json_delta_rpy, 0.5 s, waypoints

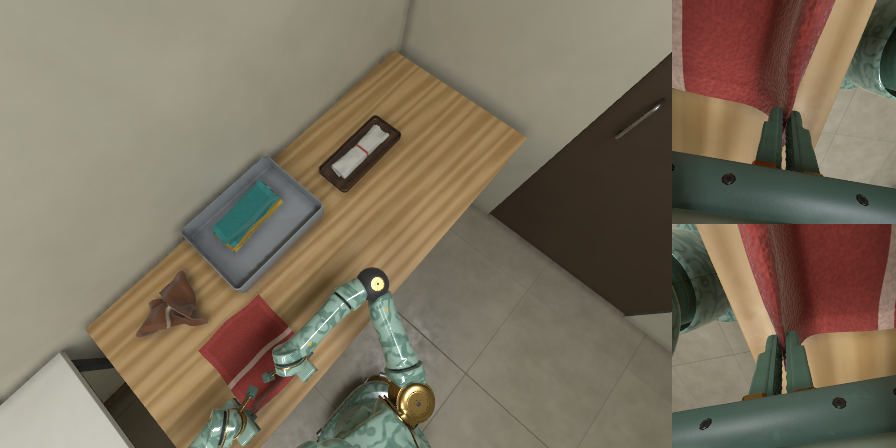R 434 -86 71, -11 3 -99, 99 -2 -12, 6. L 436 126 71, -11 0 -99, -99 -4 11, 6. Base. Camera 388 -218 1180, 25 -22 -94, -71 -70 -2

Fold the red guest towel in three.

{"right": {"position": {"x": 42.8, "y": -3.0, "z": 19.9}, "rotation": {"roll": -0.6, "pitch": 10.1, "yaw": 0.0}, "grip": 0.07}, "left": {"position": {"x": 42.4, "y": -3.9, "z": 21.2}, "rotation": {"roll": 0.1, "pitch": 10.2, "yaw": 0.2}, "grip": 0.06}, "base": {"forward": -0.1, "left": 0.0, "turn_left": 0.0}}
